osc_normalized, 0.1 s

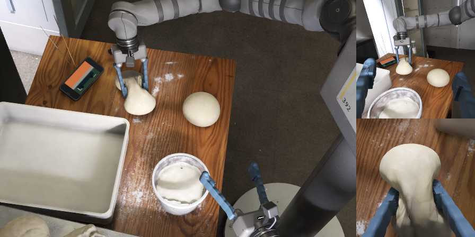R 551 -428 56, 0 40 -92, 100 1 0, 47. L 429 15 283, 7 -99 -12, -96 -4 -28, 124. Camera 743 411 1328, -20 -47 -86, -95 30 5

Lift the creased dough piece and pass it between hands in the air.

[-0.001, -0.006, 0.131, 0.004, -0.005, 0.007, 0.29, 0.050, -0.090, -0.018, 0.040, 0.037, 0.027, -1.00]
